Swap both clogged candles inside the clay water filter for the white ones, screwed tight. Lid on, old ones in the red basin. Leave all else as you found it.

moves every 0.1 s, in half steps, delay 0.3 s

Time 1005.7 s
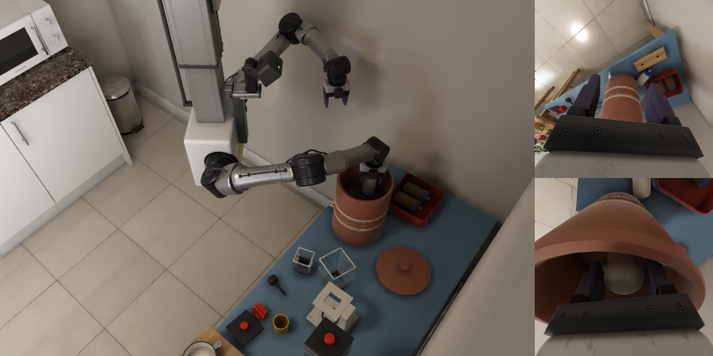C552 R585867526500600500600500495059e521796482 L555832601500600500599500513064e515789672

R500500502500384500500
R500500500500384502500
R500500500500384500500
R500500500500382500500e501514492
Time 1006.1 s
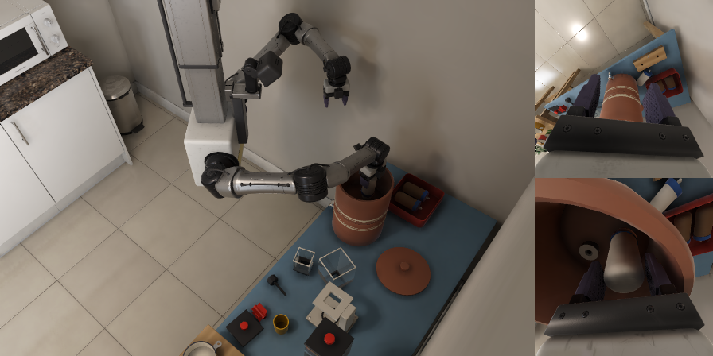C552 R585867526500600500577500564059e522804476 L555832601500600500599500513064e515789672

R500500500500382500500
R500500500500382500500
R500500500500384500500
R500500500500384500500e502512496
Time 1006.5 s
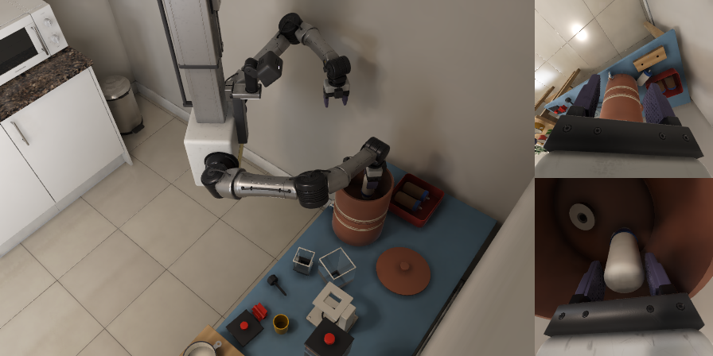C552 R585867526500600500488500599059e523808474 L555832601500600500599500513064e515789672

R500502500500384500500
R500500500500382500500
R500500500500382500500
R500500500500384500500
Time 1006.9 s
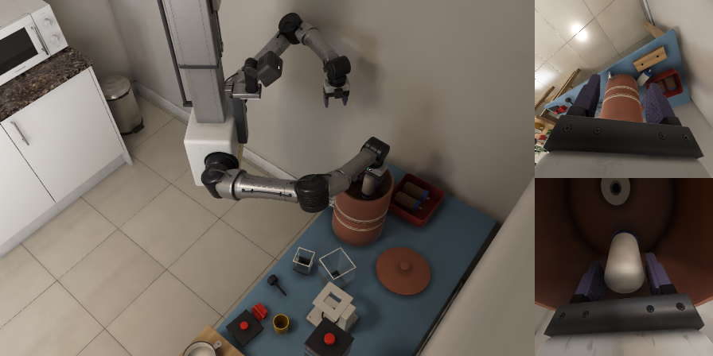C552 R585867526500600500422500562059e523812472 L555832601500600500599500513064e515789672

R500500500500384500500e504510500
R500502500500382500500
R500500500500382500500
R500500500498384500500
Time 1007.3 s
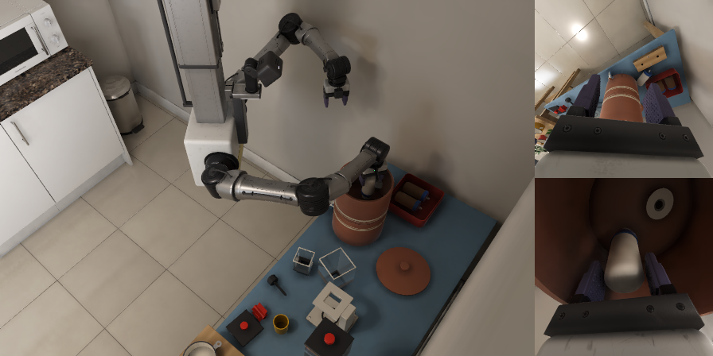C552 R585867526500600500405500468059e524816471 L555832601500600500599500513064e515789672

R500500500498386500460e502506502
R500500502500418500460
R500498500500466500460
R500500500
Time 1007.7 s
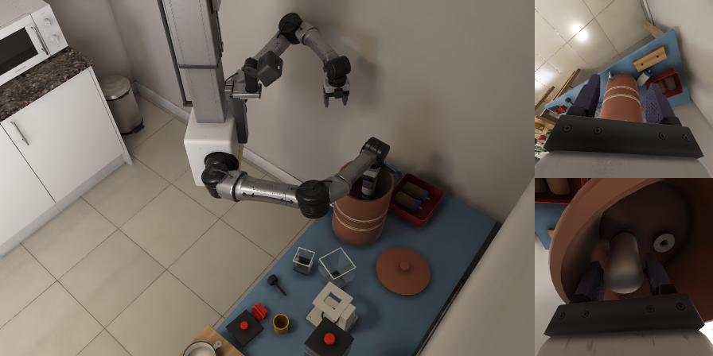C552 R585867526500600500466500406059e524818470 L555832601500600500599500513064e515789672

R500500500500500500460
R500500500500500500490
R500500500500502500490
R500500500500536500490
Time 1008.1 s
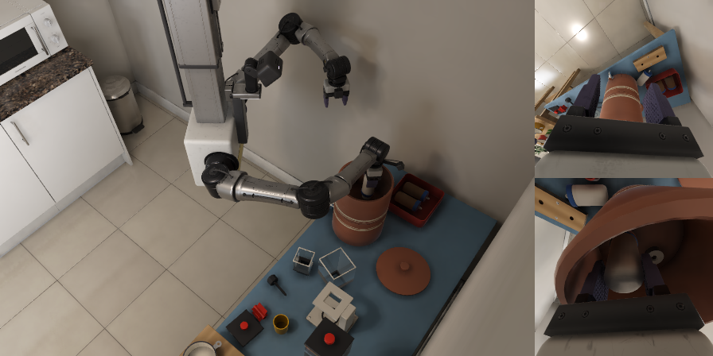C552 R585867526500600500502500400048e524819471 L555832601500600500599500513064e515789672

R500500500500582500500
R500500500500608500500
R500500500500616500500e498488502
R500500500500618500500
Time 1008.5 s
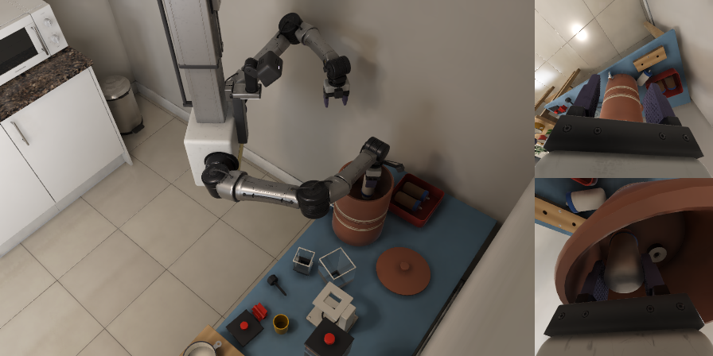C552 R585867526500600500482500402048e524819471 L555832601500600500599500513064e515789672

R500500500500618500500e498484504
R500500500500616500500
R500500500500618500500
R500500500500618500500
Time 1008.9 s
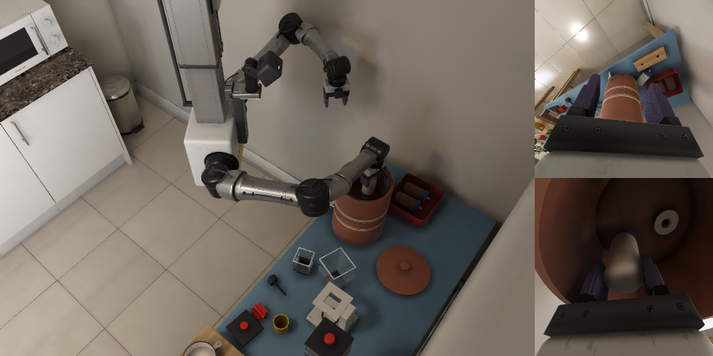C552 R585867526500600500413500451048e524816471 L555832600500600500599500513064e515789672

R502500500500616500500e496484504
R502500500500616500500
R502500500500618500500
R502500500500618500500e497480506
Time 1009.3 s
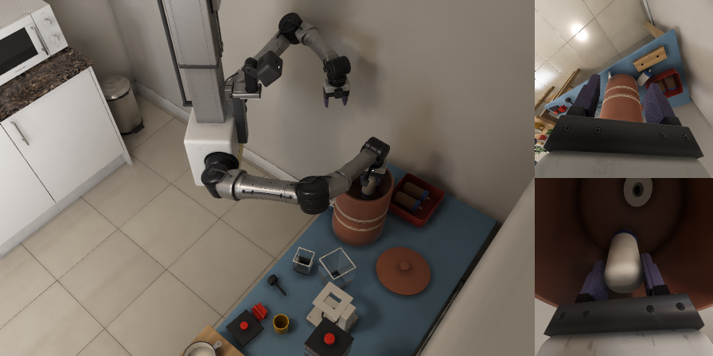C552 R584867526500600500407500537048e524814472 L555832601500600500599500513064e515789672

R502500500500618500500
R502500500500618500500
R502500500500616500500
R502500500500616500500
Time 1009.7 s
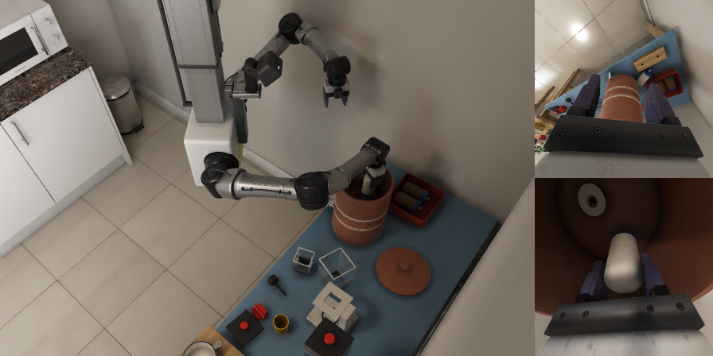C552 R584867526500600500470500595048e523810473 L555832601500600500599500513064e515789672

R502500500500618500500e495476513
R502500500500618500500
R502500498498616500500
R502500498498616500500
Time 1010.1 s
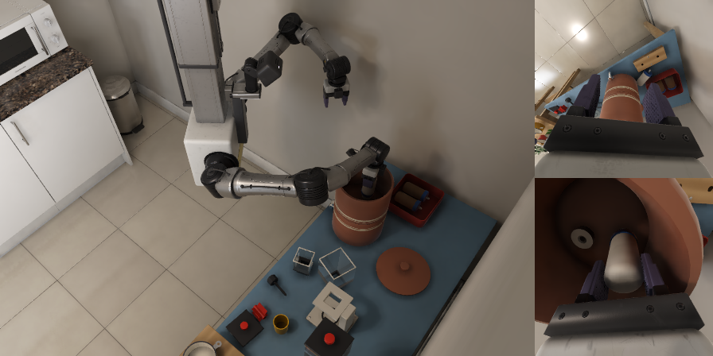C552 R584867526500600500555500584048e523806475 L555832601500600500599500513064e515789672

R502500498498616500500
R502500498500582500500
R502500498500536500500
hold
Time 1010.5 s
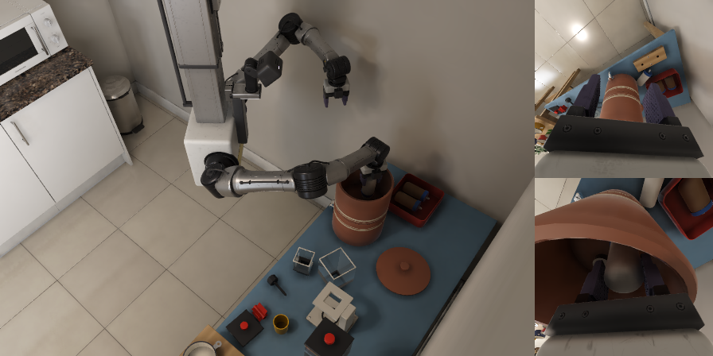C552 R585867526500600500599500511048e522801477 L555832601500600500599500513064e515789672

hold
R500500498500498500510
hold
hold
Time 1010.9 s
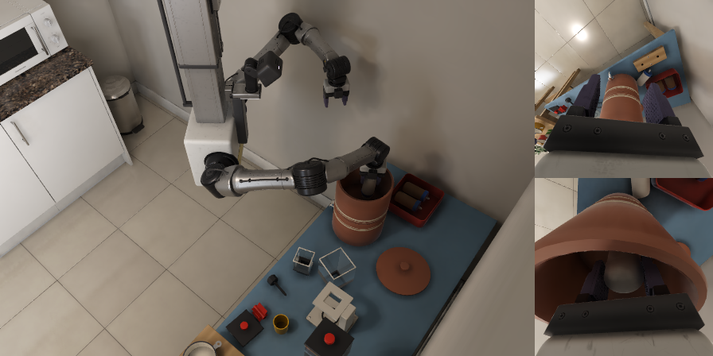C552 R585867526500600500599500484048e521799479 L555832601500600500599500513064e515789672

hold
hold
R500500502500464500500
R500500502498416500500
R500500500500390500500e505518491
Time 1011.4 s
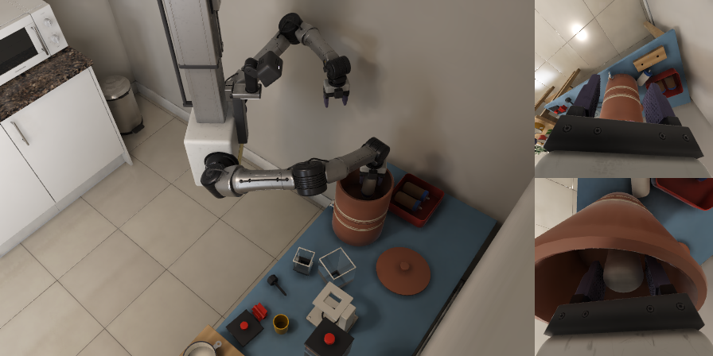C552 R585867526500600500599500484058e521799478 L555832600500600500599500513064e515789672

R500502500500384500500
R500500498500384500500
R500500500500384500500
R502500500500382500500
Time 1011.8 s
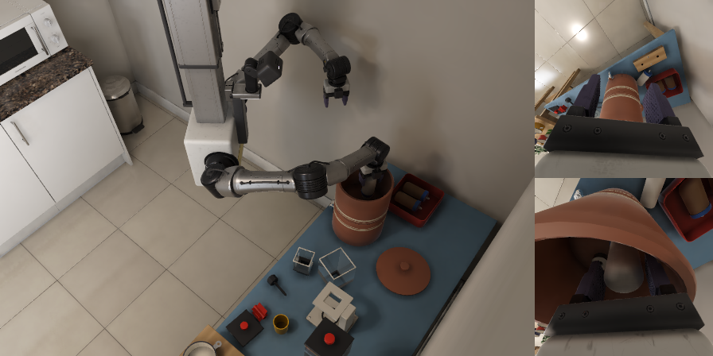C552 R585867526500600500593500536058e522802477 L555832601500600500599500513064e515789672

R500500500500382500500
R500500500500384500500e503514494
R500500500500384500500
R500500500500382500500
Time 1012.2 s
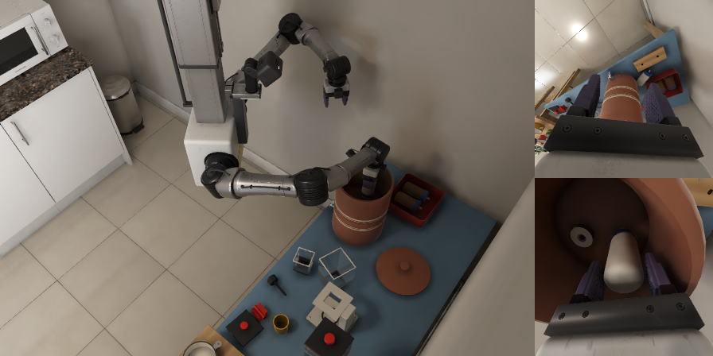C552 R585867526500600500531500595058e523807474 L555832601500600500599500513064e515789672

R500502500500382500500
R500500500500382500500
R500500500500384500500e502510498
R500500500500384500500
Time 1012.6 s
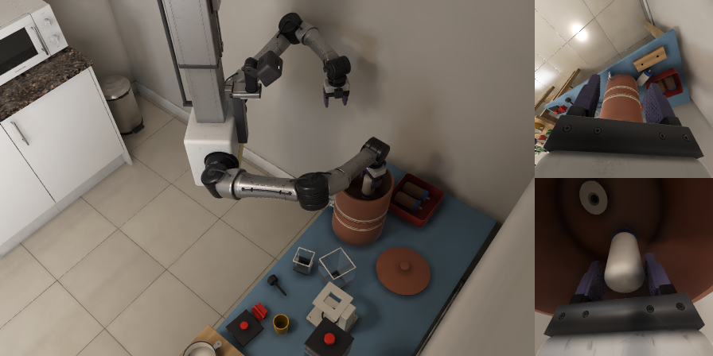C552 R585867526500600500446500584058e523811473 L555832601500600500599500513064e515789672

R500500502500384500500
R500500500500382500500
R500500500500382500500
R500502500500384500500e502510498
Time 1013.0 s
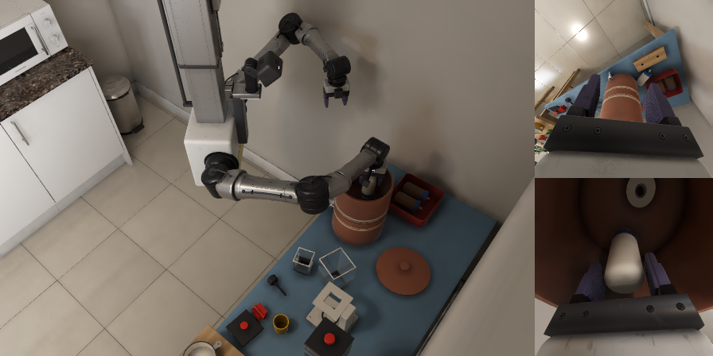C552 R585867526500600500401500511058e524814472 L555832601500600500599500513064e515789672

R500500500500384500500
R500500500500382500500
R500500500500384500460
R500500500498418500460
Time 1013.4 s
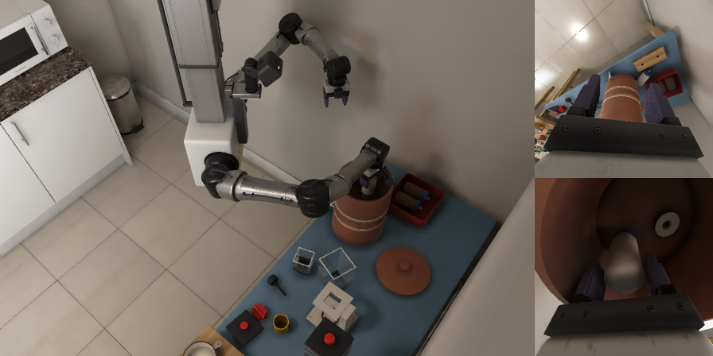C552 R585867526500600500429500430058e524817471 L555832601500600500599500513064e515789672

R500500500498466500460
R500500500500494500460
R500500500500500500490
R500500500500500500490
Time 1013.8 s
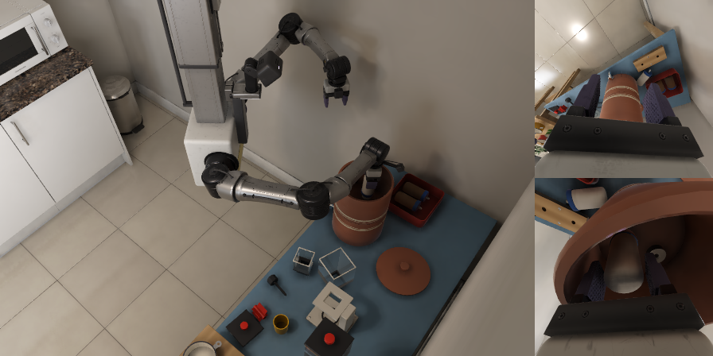C552 R585867526500600500499500400055e525820470 L555832601500600500599500513064e515789672

R500500500500502500490
R500500500500536500500e498488502
R500500500500584500500
R500500500500610500500
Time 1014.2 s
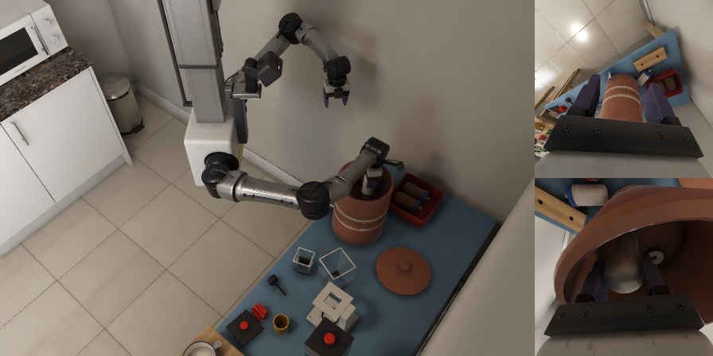C552 R585867526500600500502500400049e525820470 L555832601500600500599500513064e515789672

R500500500500616500500
R500500500500616500500
R500500500500616500500e498484504
R500500500500616500500
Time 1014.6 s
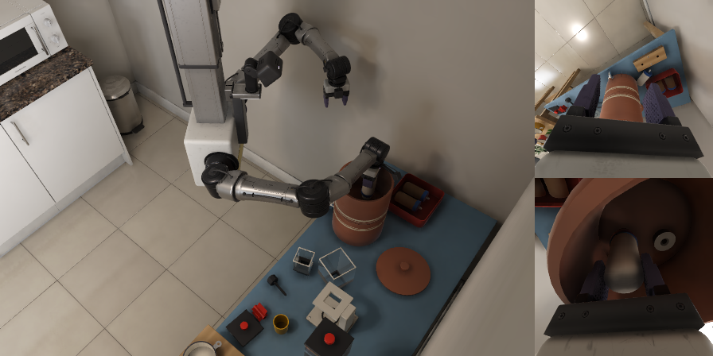C552 R585867526500600500442500418049e524818471 L555832601500600500599500513064e515789672

R500500500500618500500
R500500500500618500500
R502500500500618498500
R502500500500616498500e497480506
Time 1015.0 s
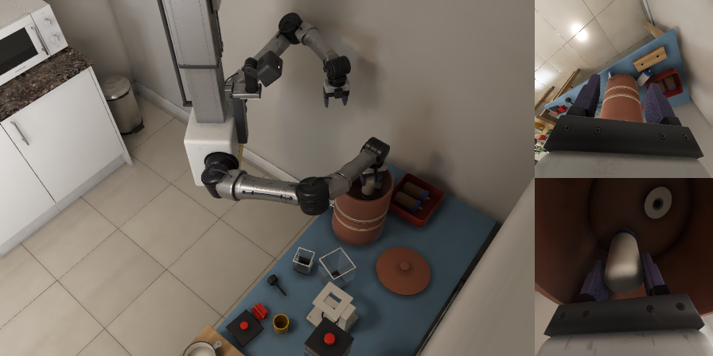C552 R585867526500600500400500493049e524815472 L555832600500600500599500513064e515789672

R502500500500616498500
R502500500500618498500
R502500500500618500500
R502500500500618500500
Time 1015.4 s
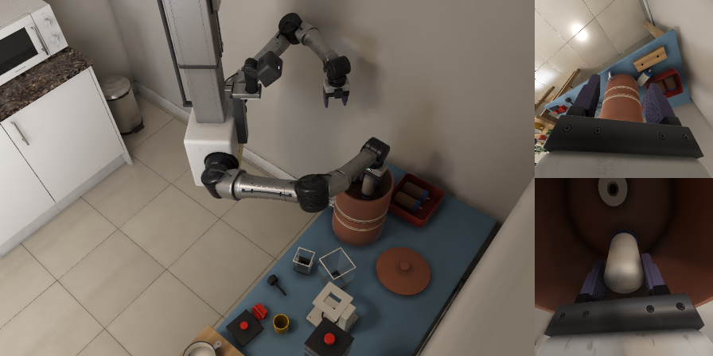C552 R584867526500600500431500573049e524812472 L555832601500600500599500513064e515789672

R502500500498618500500e497476512
R502500500498616500500
R502500500498616500500
R502500498498618500500
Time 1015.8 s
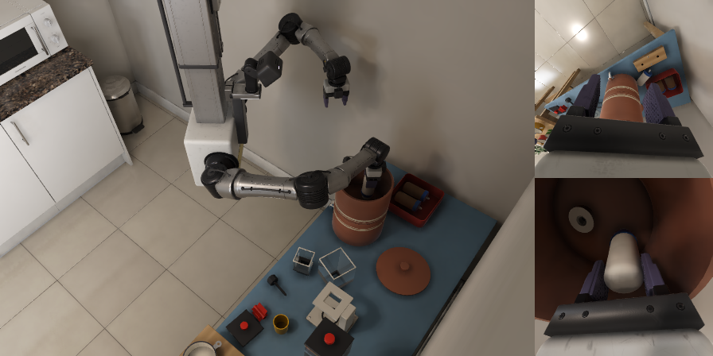C552 R584867526500600500514500599049e523809473 L555832601500600500599500513064e515789672

R502500498498618500500
R502500498498616500500
R502500498500616500500e496474517
R502500498500582500500
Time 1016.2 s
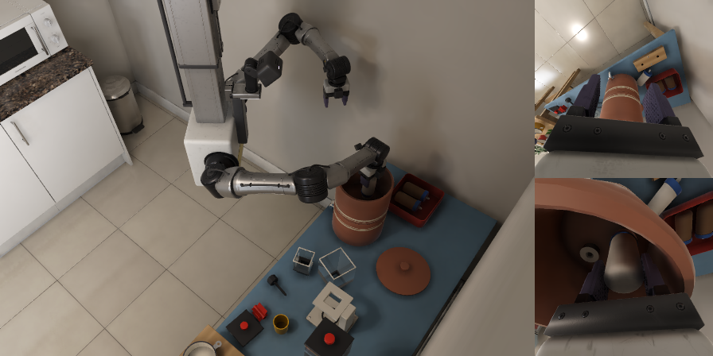C552 R584867526500600500585500552049e522804476 L555832601500600500599500513064e515789672

R502500498498534500500
hold
hold
R500500498500500500510
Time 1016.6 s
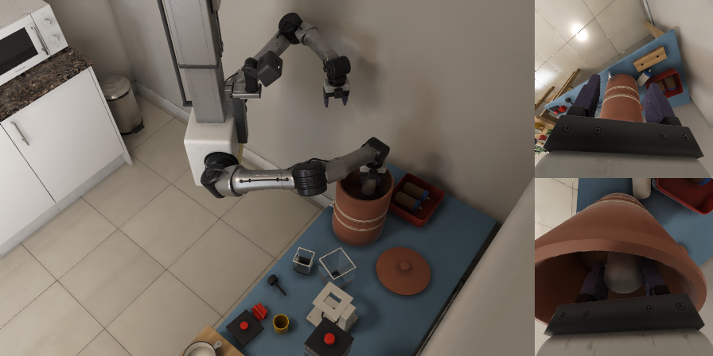C552 R585867526500600500599500485049e521800478 L555832601500600500599500513064e515789672

hold
hold
hold
hold
hold
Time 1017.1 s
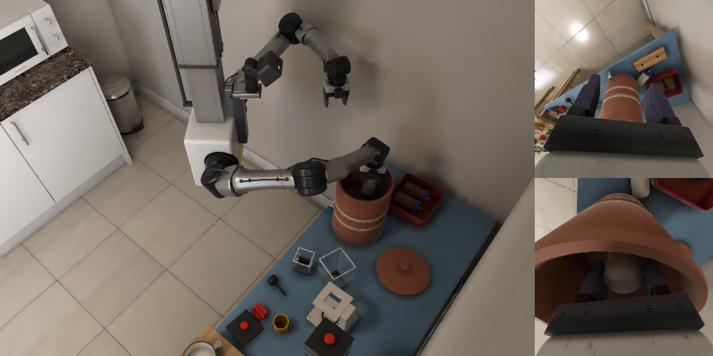C552 R585867526500600500599500484055e521799478 L555832601500600500599500513064e515789672

R500500500500484500500
R500500500500440500500
R500500500498400500500
R500500500500386500500
R500502500500384500500
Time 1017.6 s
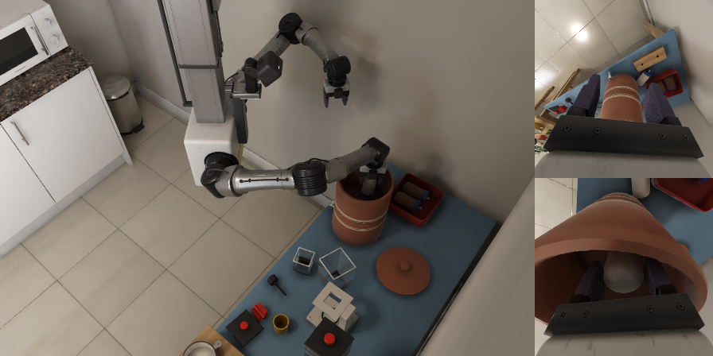C552 R585867526500600500599500489059e521800478 L555832601500600500599500513064e515789672

R500500500500384500500
R500500500500382500500e503516494
R502500500500382500500
R500500500500382500500
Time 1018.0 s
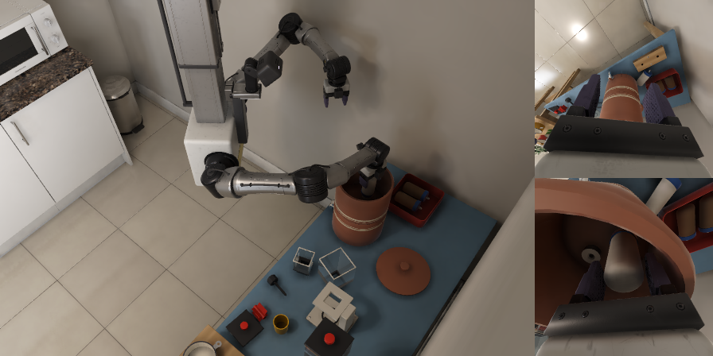C552 R585867526500600500577500564059e522805475 L555832601500600500599500513064e515789672

R500500500500384500500
R500502500500384500500
R500500500500384500500e502512496
R500500500500382500500
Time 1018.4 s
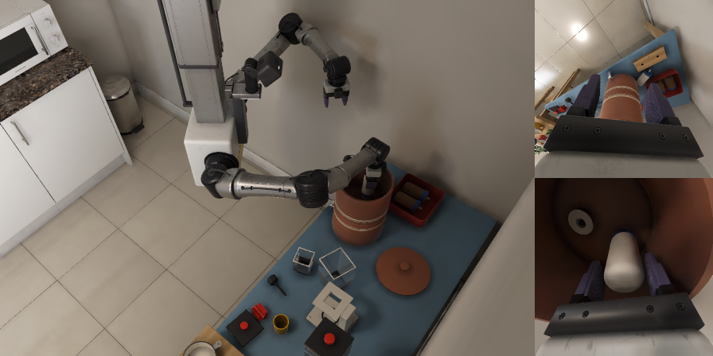C552 R585867526500600500498500600059e523809473 L555832601500600500599500513064e515789672

R500500500500382500500
R500500500500384500500
R500500500500384500500
R500500500500382500500e502508498
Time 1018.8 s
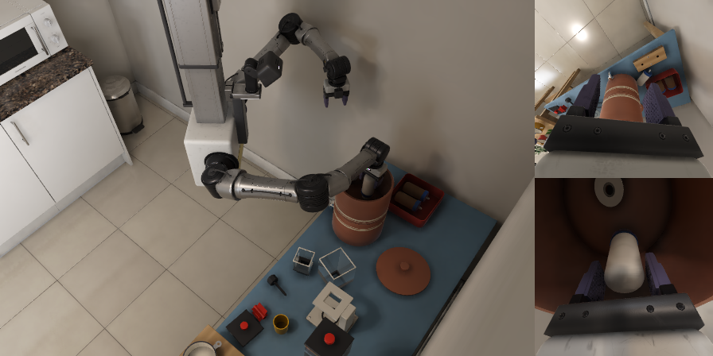C552 R585867526500600500421500562059e524812472 L555832601500600500599500513064e515789672

R500500500500382500500
R500500500500384500500
R500502500500384500500
R500500500500382500500
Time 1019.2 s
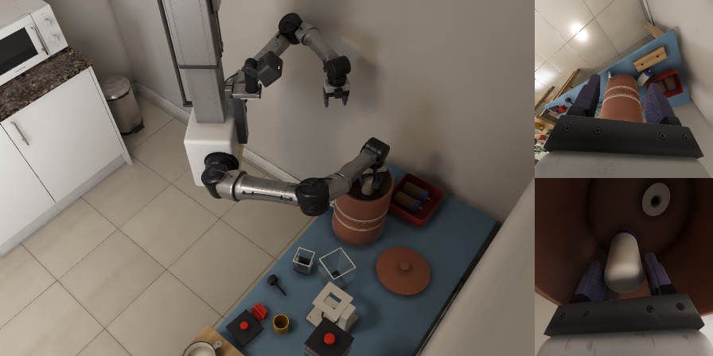C552 R585867526500600500402500478059e524816471 L555832601500600500599500513064e515789672

R500500500500382500500e502506500
R500500500500398500460
R500500500500442500460
R500500500500482500460
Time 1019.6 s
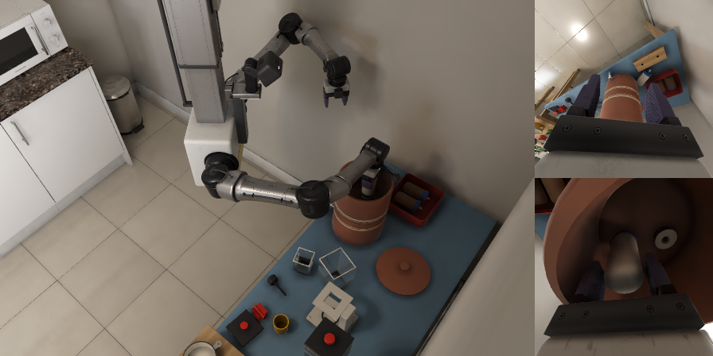C552 R585867526500600500456500410059e524819470 L555832601500600500599500513064e515789672

hold
R500500500500502500460
R500500500500502500490
R500500500500514500490
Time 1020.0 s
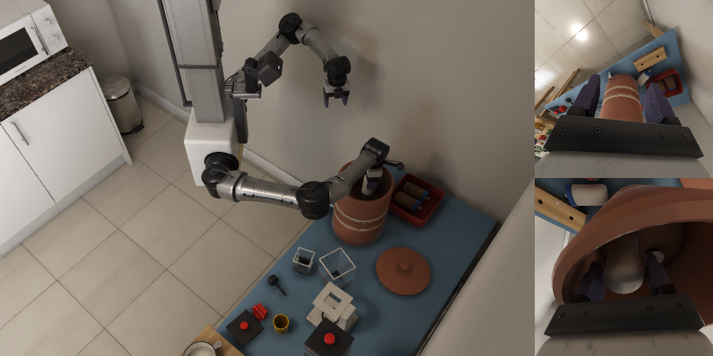C552 R585868526500600500502500400055e524819470 L555832601500600500599500513064e515789672

R500500500500556500490
R500500500500594500500
R500500500500608500500
R500500500500610500500e498484504
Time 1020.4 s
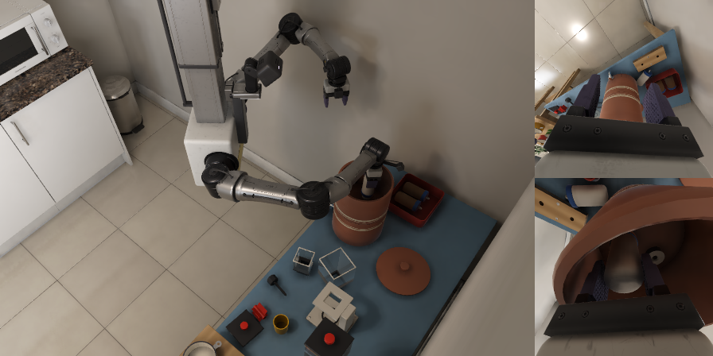C552 R585867526500600500498500400048e524819470 L555832601500600500599500513064e515789672

R500500500500612500500
R500500500500612500500
R500500500500612500500
R500500500500612500500
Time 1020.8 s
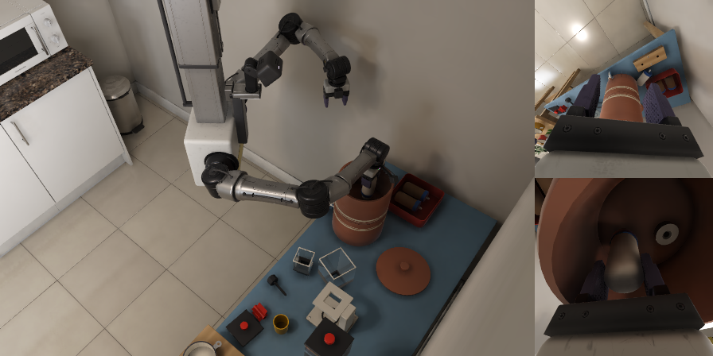C552 R585867526500600500429500429048e524817471 L555832601500600500599500513064e515789672

R500500500500612500500e499482506
R500500500500610500500
R502500500500612500500
R502500500500612500500
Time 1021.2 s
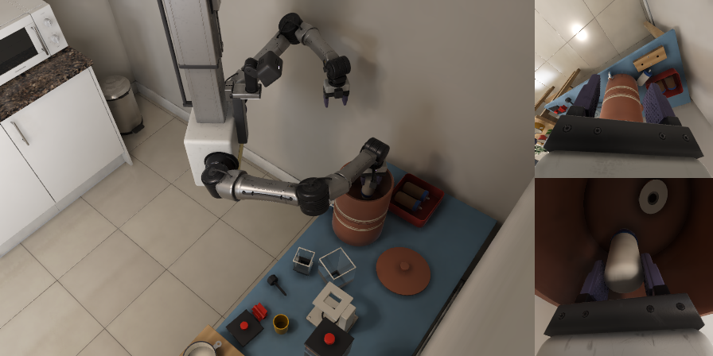C552 R585868526500600500400500507048e524815471 L555832601500600500599500513064e515789672

R502500500500612500500
R502500500500612500500e497482506
R502500500500612500500
R502500500500610500500
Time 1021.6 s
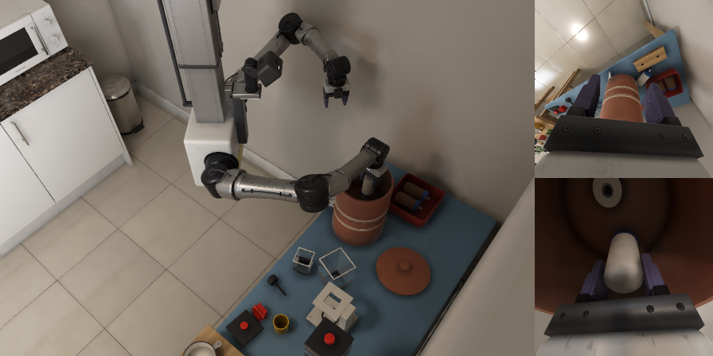C552 R584868526500600500439500579048e524812472 L555832601500600500599500513064e515789672

R502500500500610500500
R502500500500606500500e497480510
R502500500500588500500
R502500500500568500500
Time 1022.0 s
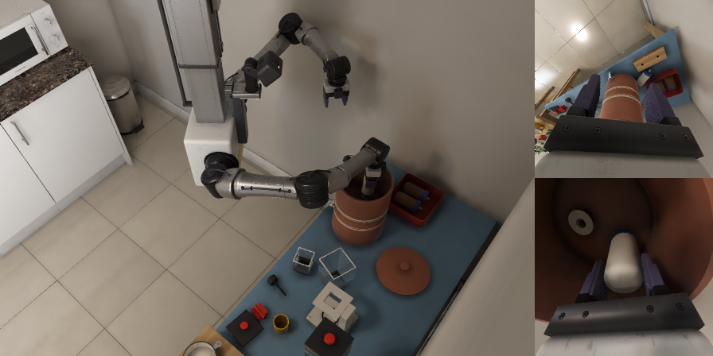C552 R584868526500600500518500598048e523808474 L555832601500600500599500513064e515789672

R502500500500552500500
R502500500500540500500
R502500500500530500500
R502500498500522500500
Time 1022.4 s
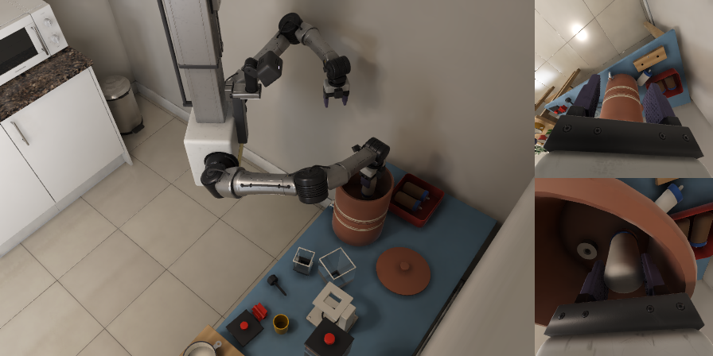C552 R584868526500600500575500566048e522805476 L555832601500600500599500513064e515789672

R500500500
hold
hold
L513522489498478498500
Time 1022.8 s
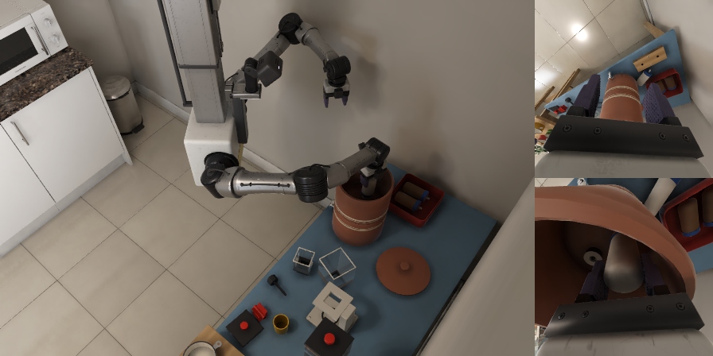C552 R585868526500600500588500548049e522804476 L555832600500600500599500513064e515789672

L528548473496452496494
L539570462494432497500
L544582456489418495500e530512461
L550590451487412495500e534514455
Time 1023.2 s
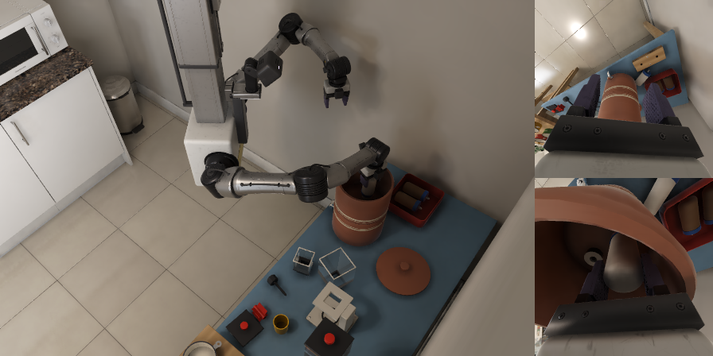C552 R585868526500600500588500547048e522804476 L556833600500600499598500519064e515789671

L551590451488410497500
L551592451486410499500
L551592451484410500500
L550592451482410500500
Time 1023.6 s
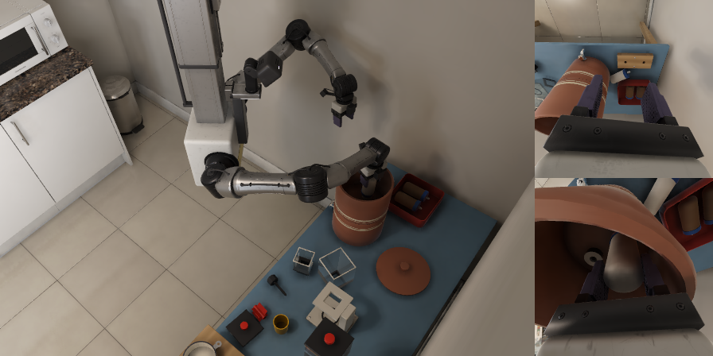C552 R585868526500600500588500547048e522804476 L565851590505600494571501570058e522793663

L551592451482410502500e534532436
L551592451480410504500
L551592449478410504500
L551592451478410506500e531570445
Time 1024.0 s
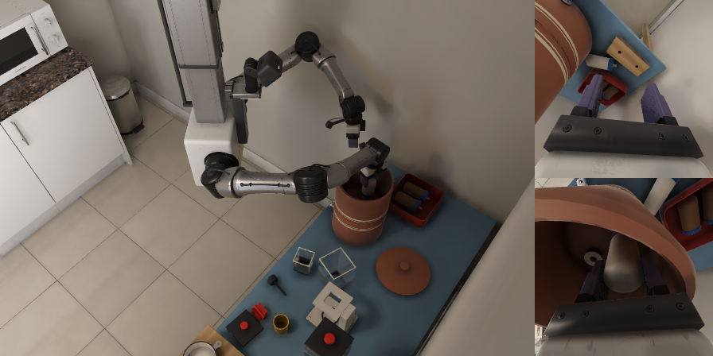C552 R585868526500600500588500547048e522804476 L577871579511599488511511599058e531800651

L551590451477410508500e529580445
L550590451475412508500e522576442
L548586451475418508500e519586446
L540574460479430508500e512580457
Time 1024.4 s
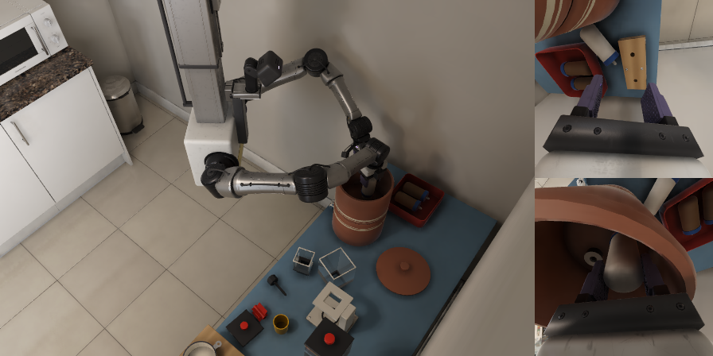C552 R585868526500600500588500547048e522804476 L588891568516597483446524581058e538811637

L531556471482446506500
L519530484490470503500
L508510495496490500500
hold
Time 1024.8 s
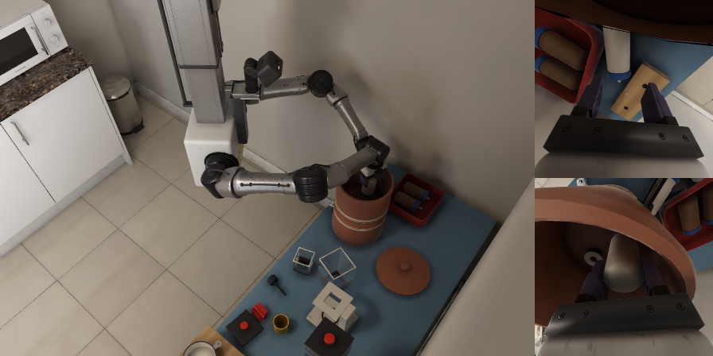C552 R585868526500600500588500547048e522804476 L598910558522595478409528530058e542829626

hold
L506522497500500500497
L513544491
L515558487
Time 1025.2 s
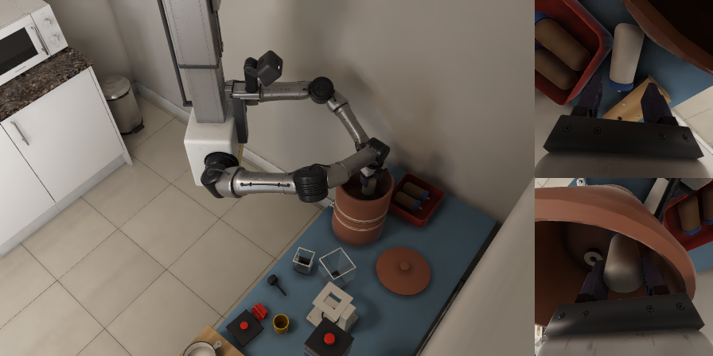C552 R585868526500600500588500547048e522804476 L600914556523594476405528516058e542833623

L515558485
L513554487
L511542491
L506524497
